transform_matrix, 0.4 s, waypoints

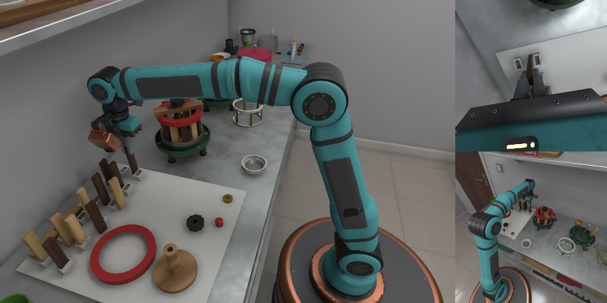R 742 -362 942, 0 0 -100, -85 53 0, 10. Base. Camera 600 414 1499, -18 -76 -62, -97 25 -2
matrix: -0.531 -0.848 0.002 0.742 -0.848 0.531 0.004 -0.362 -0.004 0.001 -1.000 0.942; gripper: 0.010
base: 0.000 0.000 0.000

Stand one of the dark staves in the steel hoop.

matrix: -0.535 -0.845 -0.001 0.735 -0.845 0.535 -0.003 -0.391 0.003 -0.001 -1.000 1.002; gripper: 0.000
